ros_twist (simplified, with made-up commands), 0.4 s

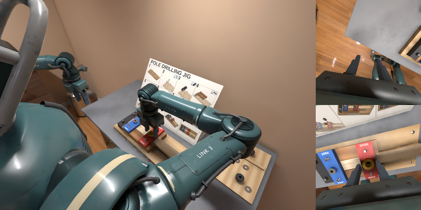R 388 -79 88, -1 0 -100, -25 -97 0, 43. L 364 305 143, -1 0 -100, 1 -100 0, 47. Base. Camera 35 -318 618, 65 37 -66, 48 -88 -2

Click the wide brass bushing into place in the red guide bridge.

right_twist: {linear: {x: 0.000, y: 0.000, z: -0.019}, angular: {x: 0.00, y: 0.00, z: 0.00}}
right_gripper: {position: 0.043}
left_twist: {linear: {x: 0.000, y: 0.000, z: 0.000}, angular: {x: 0.00, y: 0.00, z: 0.00}}
left_gripper: {position: 0.047}
cmd_vel: {linear: {x: 0.000, y: 0.000}, angular: {z: 0.000}}
